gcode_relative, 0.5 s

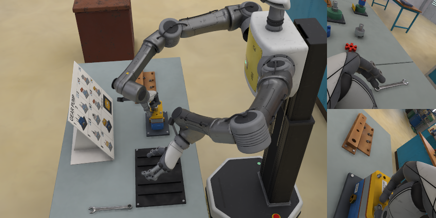R 568 39 116, -21 5 -98, -33 -94 2, 5, tips 17 35 123, 18 66 124, 7 47 75, -11 44 66. L 597 383 157, 76 -27 -59, -18 -96 21, 68, tips 12 -9 134, 26 -93 135, 7 -93 135, -11 -44 71. Base. Camera 554 1336 1279, -2 -75 -66, -100 6 -3

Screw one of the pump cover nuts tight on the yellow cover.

T1 G91 G1 X-0.3 Y0.1 Z1.4 A0.1 B0.0 C53.3 S7.6
T1 M100 (index) -0.1 -1.6 0.0
T1 M100 (middle) 0.0 0.0 2.5
T1 M100 (ring) 0.0 0.0 4.1
T2 G91 G1 X-0.4 Y0.2 Z0.1 A0.0 B0.0 C0.0 S68.0
